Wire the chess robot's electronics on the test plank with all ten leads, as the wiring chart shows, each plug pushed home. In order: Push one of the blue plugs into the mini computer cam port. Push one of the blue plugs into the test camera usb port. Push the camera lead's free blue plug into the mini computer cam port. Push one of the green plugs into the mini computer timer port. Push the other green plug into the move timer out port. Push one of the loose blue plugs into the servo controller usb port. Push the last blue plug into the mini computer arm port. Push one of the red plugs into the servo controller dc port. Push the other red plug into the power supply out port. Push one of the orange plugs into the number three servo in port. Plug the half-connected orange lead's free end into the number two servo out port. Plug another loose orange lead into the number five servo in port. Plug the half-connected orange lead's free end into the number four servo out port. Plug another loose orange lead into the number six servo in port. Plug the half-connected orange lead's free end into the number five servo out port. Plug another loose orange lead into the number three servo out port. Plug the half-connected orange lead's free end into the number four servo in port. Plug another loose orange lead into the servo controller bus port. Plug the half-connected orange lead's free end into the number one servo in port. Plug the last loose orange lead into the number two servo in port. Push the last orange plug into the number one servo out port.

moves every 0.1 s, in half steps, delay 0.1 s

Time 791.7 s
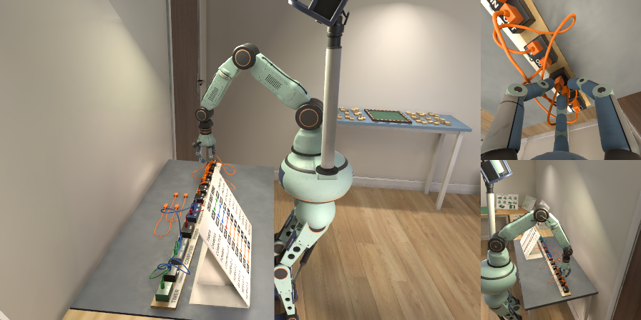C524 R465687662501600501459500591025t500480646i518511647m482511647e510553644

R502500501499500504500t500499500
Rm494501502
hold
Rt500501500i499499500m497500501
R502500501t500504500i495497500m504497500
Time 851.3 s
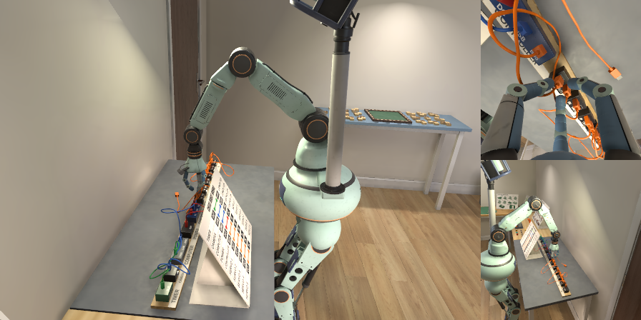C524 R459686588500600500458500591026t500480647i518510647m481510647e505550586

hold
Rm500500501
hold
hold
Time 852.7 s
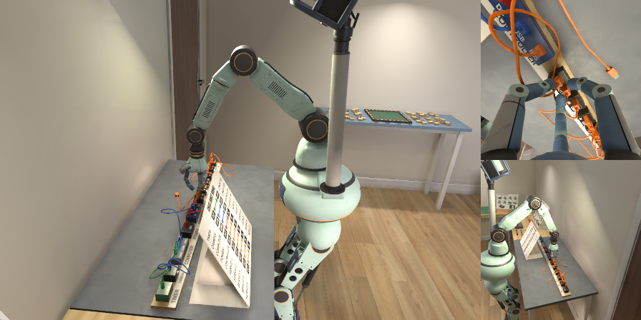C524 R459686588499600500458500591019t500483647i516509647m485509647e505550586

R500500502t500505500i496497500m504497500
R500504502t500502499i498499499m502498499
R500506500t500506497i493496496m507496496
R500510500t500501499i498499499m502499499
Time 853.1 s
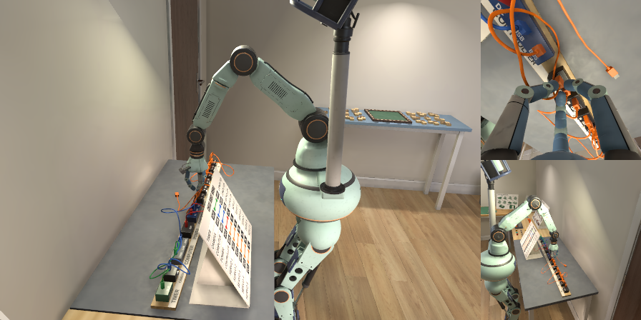C524 R459687588499600500458500591009t500488646i512506646m489506646e504551586

R500512500t500505499i495497498m506497498
R500512500t500507497i492496496m509495495
R500514500t500509496i489494494m512493493
R498518500
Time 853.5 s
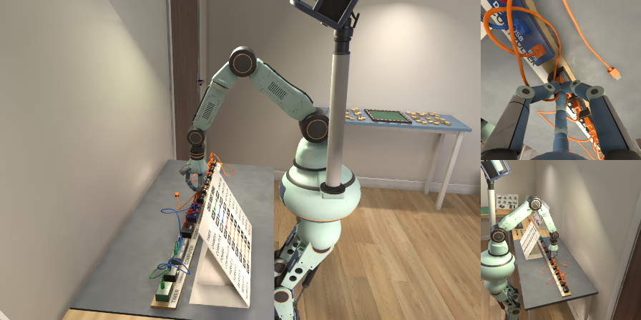C524 R459688588499600500458500591000t500492645i506503643m492506645e504552586

R498520500i493496496
R498518500
hold
hold
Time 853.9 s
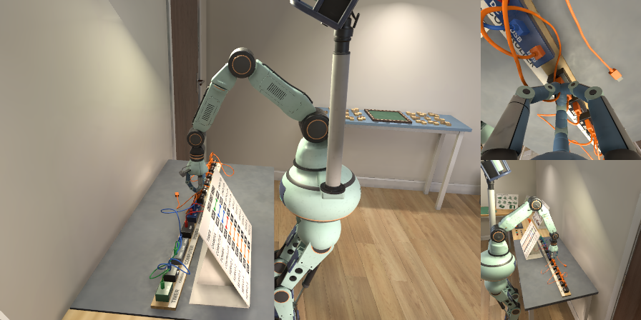C524 R459690588499600500458500591000t500492644i505503643m492506645e503553586

hold
R500504502t500506497i494497496m509493494
R500494502t500500499i500500499m503497497
R500486502t500491501i509506502m494503500
R500478502t500486502i514509504m489506502
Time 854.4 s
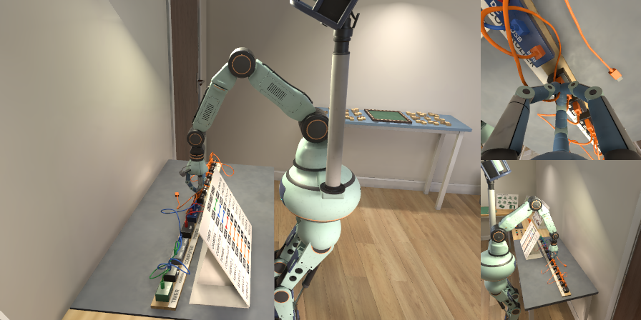C524 R459689588500600500458500591001t500490645i505503643m492505645e504552586

R500468500t500487502i514508504m487507503
R500462500t500490501i508505502
R500450500t500494501m496502501
R500444500t500498500m499500500
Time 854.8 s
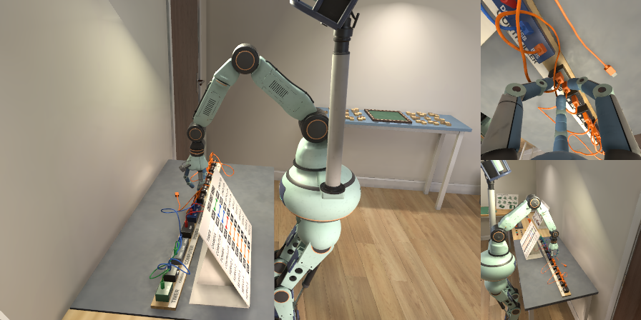C524 R459682588499600500458500591030t500476647i519511646m480512647e508546586

R500446500t500502500
R500456500
R500474500
Rt500501500
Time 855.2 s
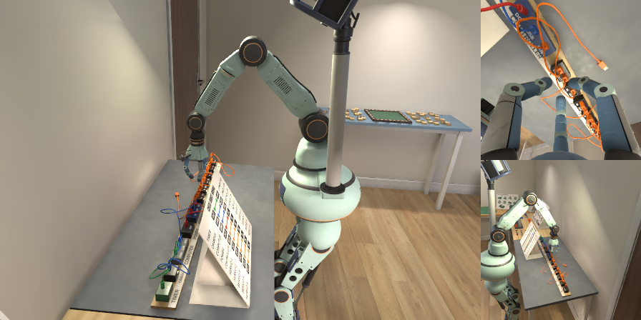C524 R459671588499600500458500591030t500476647i519512646m480511647e514541586

hold
hold
R495476503496504509500m501500500
R487460505492512518500
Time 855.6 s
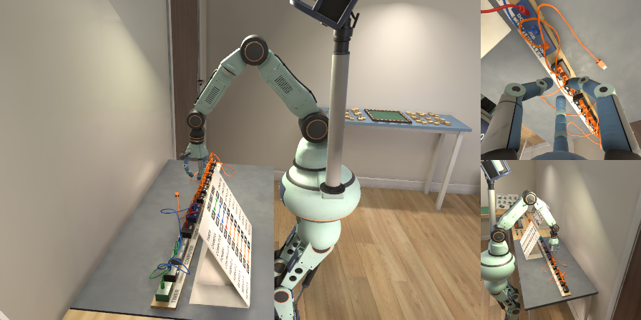C524 R458669588497600499459500591030t500477647i519512646m480511647e516539586

R476486512488530526500
R463522517483544531500
R461534518487548532500
R465532517495546530500
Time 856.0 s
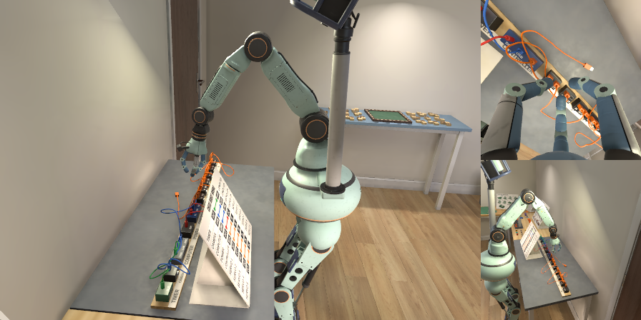C524 R451670591474596493486503599029t500477647i519512646m481511647e517539589

R475528514502538524500
R482520509506528517500
R483514504507522513500
R487514505509520510500
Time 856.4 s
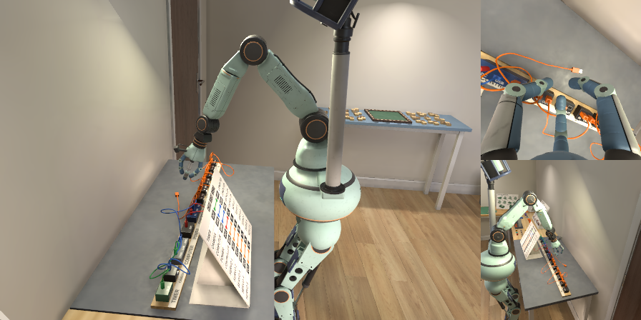C524 R446674594460592503509500600029t500477647i519512646m481511647e513542588

R487514505508520508500
R486512503508518508500
R477516506515526513500
R467528508526538514500
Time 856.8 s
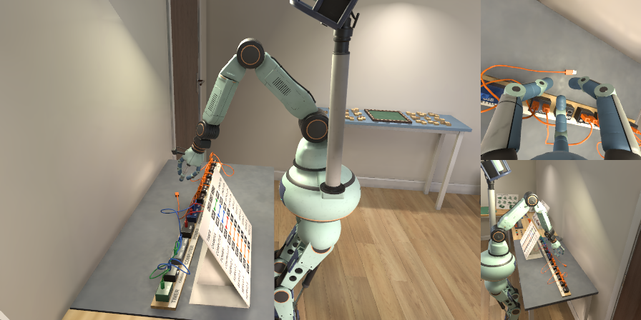C524 R442677595455588517525494597029t500477647i519512646m481511647e509545584

R462534511534546512500
R458538512538550511500
R456542513535554508500
R456546513530558505500
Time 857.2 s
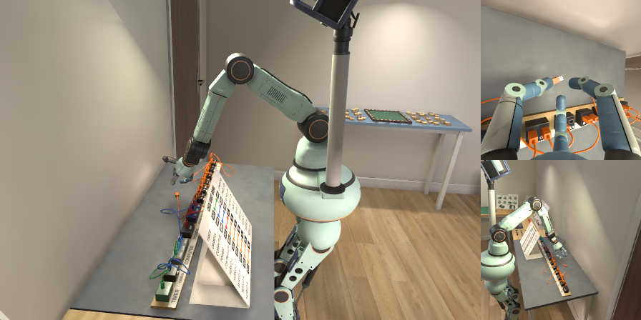C524 R433685599462576552559476577029t500477647i519512646m481511647e498561573

R463552509523550503500
R480556503515530501500
R494546501506514501500
R500524500
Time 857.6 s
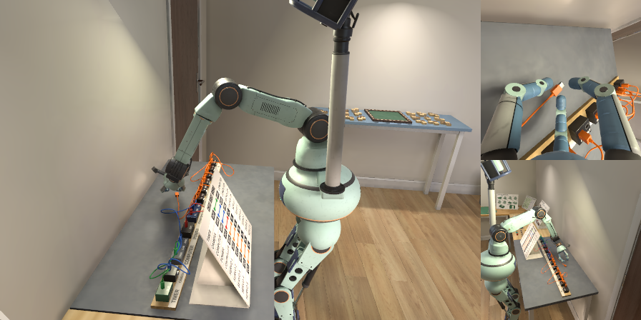C524 R429696601478570568576469556029t500477647i519512646m481511647e490580568

hold
hold
hold
hold
hold
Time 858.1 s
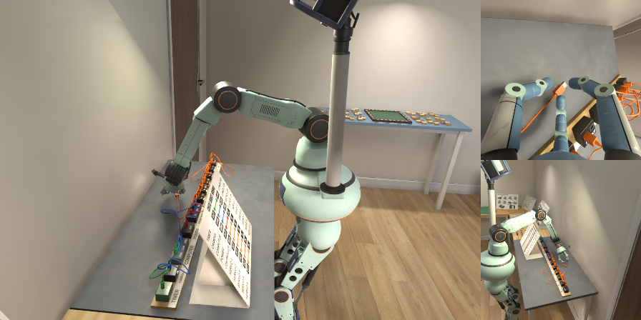C524 R429696601478569569577469556029t500477647i519512646m481511647e489581568

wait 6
R514508513
R527516524
R524522521
R511524512
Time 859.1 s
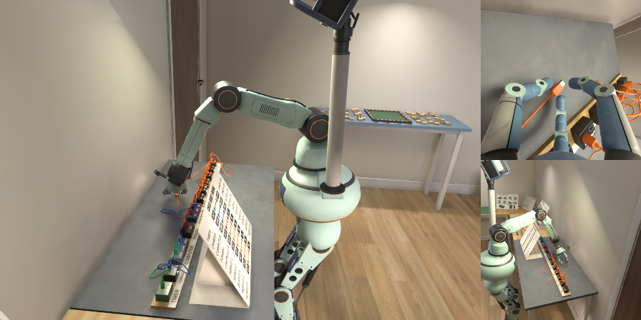C524 R432699604478569569577469556029t500477647i519512646m481511647e489581569

R505524505
R502520501
R500512500
hold
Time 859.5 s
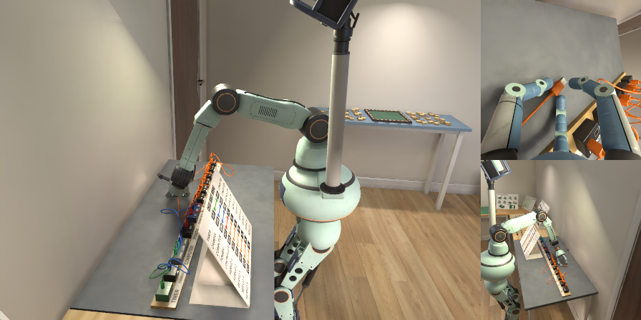C524 R433704605478569569577469556029t500477647i519512646m481511647e488585570

hold
R500502500
R500504500m499499500
hold
R500504500
Rm498499500
R500504500
Rt500504500i496497500m503497500
hold
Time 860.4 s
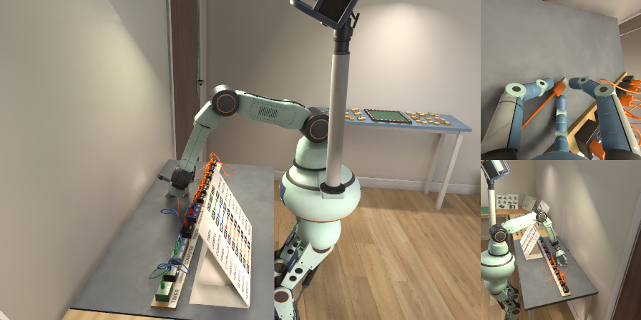C524 R433704605478569569577469556027t500479646i519511647m482512646e488585570

Rt500504500i496497500
Rt500504500i496497500m503497500
Rt500504500i496498500m503497500
Rt500499500i496498500m499499500
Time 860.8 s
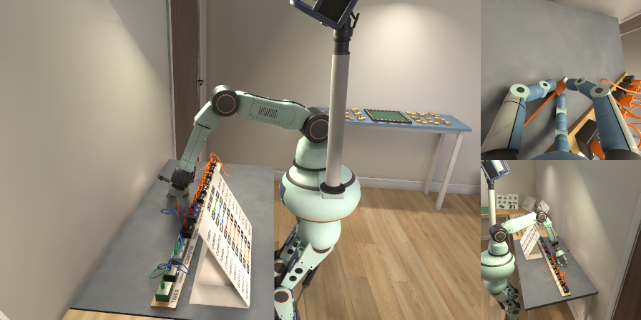C524 R433704605478569569577469556017t500484646i514508647m486509647e488585570

Ri495498500
Ri495497500
Ri495497500
Ri495497500
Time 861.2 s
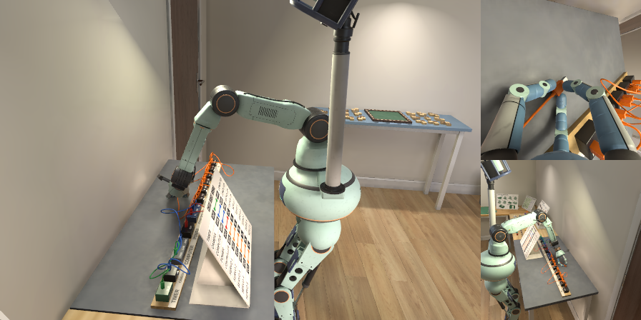C524 R433704605478569569577469556014t500483646i509505647m485509646e488585570

Ri495497500
Rt500501500i497498498m502498499
Rt500504498i495497495m506496497
Rt500507497i492495493m509494495
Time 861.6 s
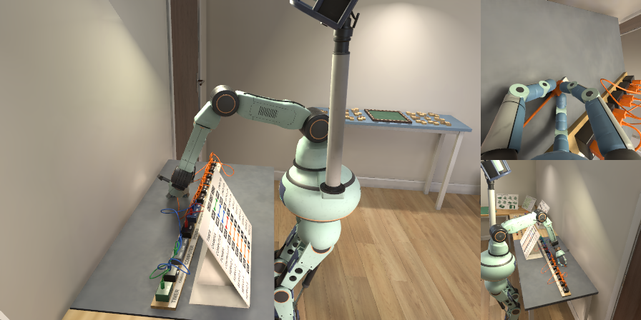C524 R433704605478569569577469556010t500483646i505503646m486509646e488585570

R500502500i494496496m508495496
Rt500504499i498499499m504497498
Ri497498499m505496498
Rt500505498i496498498m506495497
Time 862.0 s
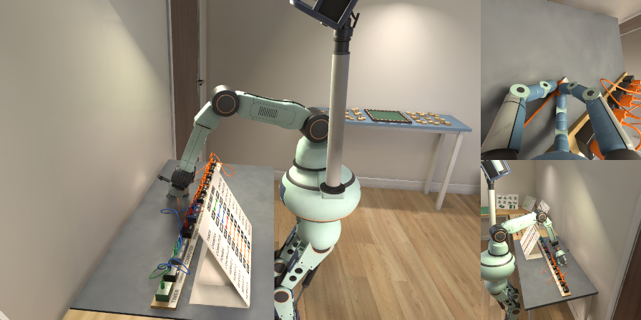C524 R433704605478569569577469556009t500484646i504502645m487509646e488585570

Rt500506497i495497497m507494496
hold
hold
R500504500i496498498m507494496
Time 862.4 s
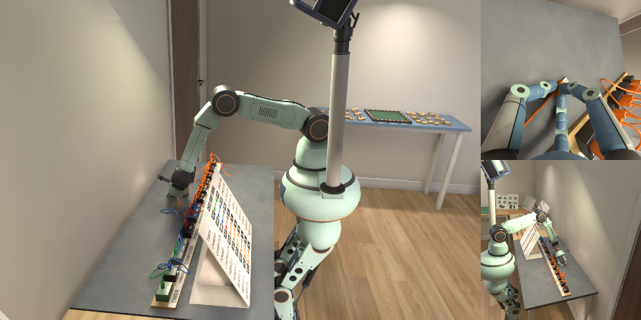C524 R433704605478569569577469556008t500484646i504502645m487509646e488585570

hold
hold
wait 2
R500474502496496501500
R503448503490490500500
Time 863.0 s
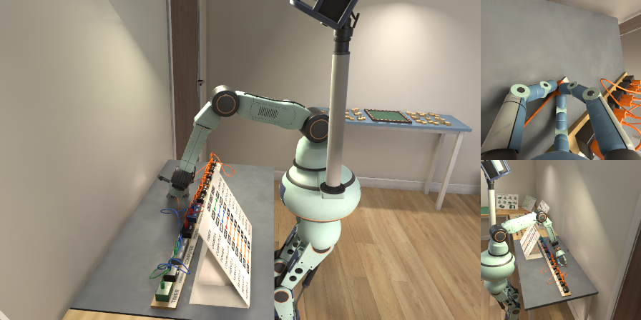C524 R433704605478569569576469556008t500484645i504502645m487509646e488583570

R513442509475476500500i498499499m507493495
R522452513460462497500i499500500m507493496
R529462516449458494500m507493495
R533472517444458491500t500506497
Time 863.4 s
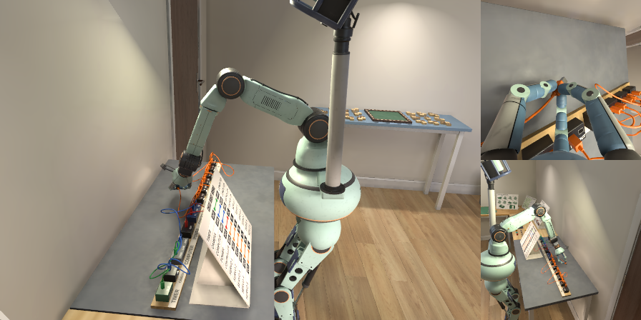C524 R436693606465582546562483576007t500484645i503502644m487509645e497562582

R533478517446458489500i499499499
R529478516445458487500
R527480516448456482500
R529482518455454478500
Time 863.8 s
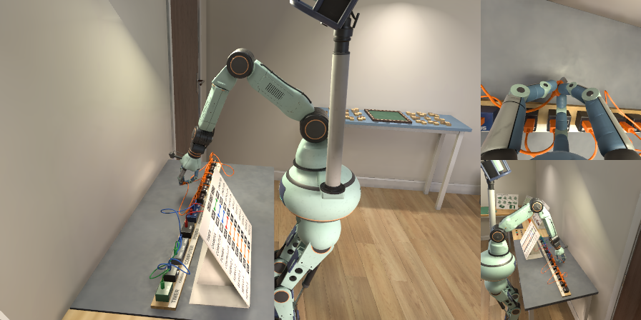C524 R442688608465594500534512593007t500484645i503502644m487509645e505553600

R529482518462452472500
R522482515470448468500
R520482514481446465500
R522484513489446462500
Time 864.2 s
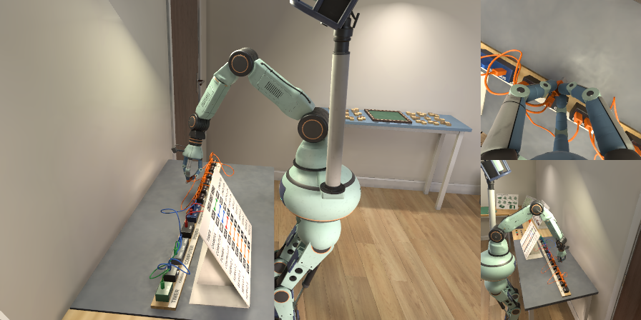C524 R449684611491595469504531595007t500484645i503502644m487509645e504558609

R521484511496446458500m507492496
R521486511504448456500
R521496509511452452500
R520510507513458453500
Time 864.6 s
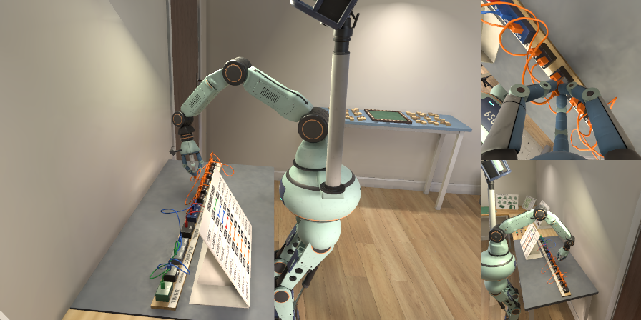C524 R455680613532591473478535591007t500484645i503502644m487508645e496570607

R514534505510472467500
R505548503506488482500
R502536500502496491500i499500500m506492496
Rt500504498i500500501m504494497
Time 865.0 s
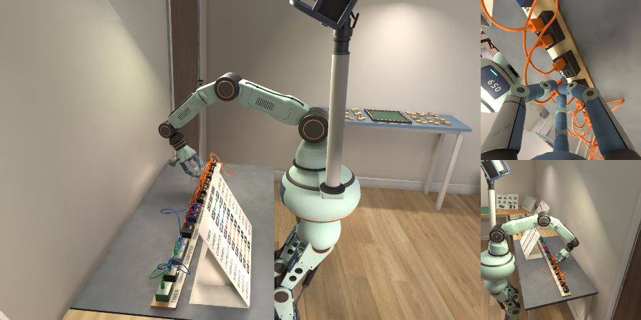C524 R458687615554583485470535589007t500484645i503502644m487508645e490583605

hold
hold
R502510500502504493500
R504518499503508487500
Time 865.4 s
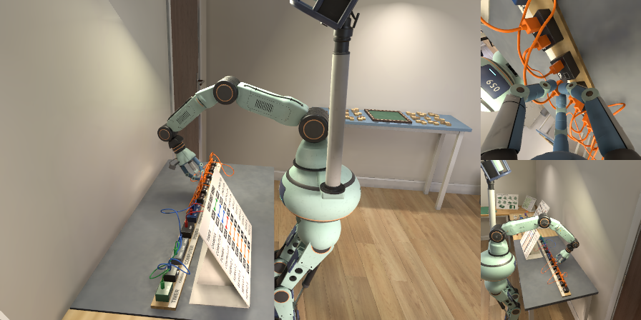C524 R458687614555582486470535589008t500484645i503502645m487508646e490585605

R502518500501506489500
R500508500
R502504500
R502506500
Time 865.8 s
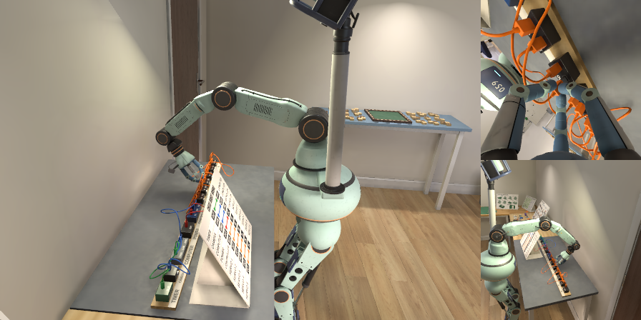C524 R459690614560579485475536590008t500484645i503502645m487508646e489590605

R500506500
hold
R500502500
R500504500
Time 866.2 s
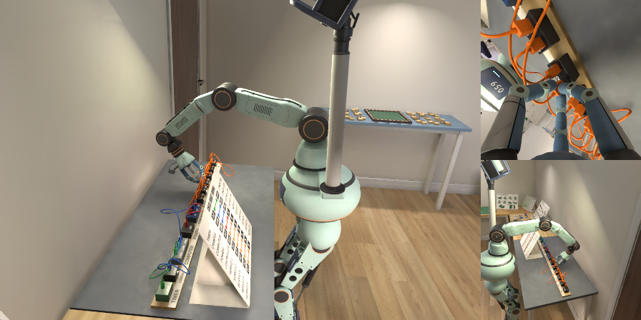C524 R459691614560579485475536590008t500484645i503502645m487508646e488590605

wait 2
Rt500506497i500500499m506494496
Ri499499499
Rt500509496i497498498m509492494
R502502500500500502500i496497498m510491494
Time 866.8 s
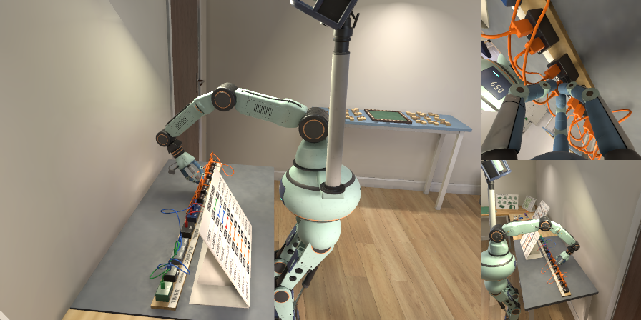C524 R459691614560579485475536590007t500484645i503502645m487508645e488591605

R502502500501500504500t500510495i495497497m511491493
R502504500501500504500t500511495i494496496m513490492
R502508501501500504500t500513494i492495495m515489491
R504510501t500514493i491495494m516488489
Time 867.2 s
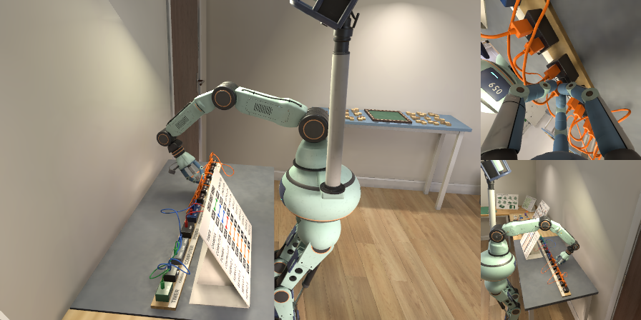C524 R459692614558580485474535590006t500484645i503501644m487508645e489589605

R502510500
hold
hold
hold
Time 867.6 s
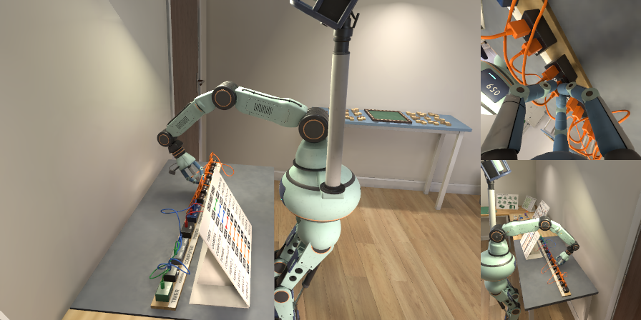C524 R459692614557581485474535590006t500485645i503501644m488508645e489589605

R500500500
hold
hold
Ri492495495m515487489
R500500500
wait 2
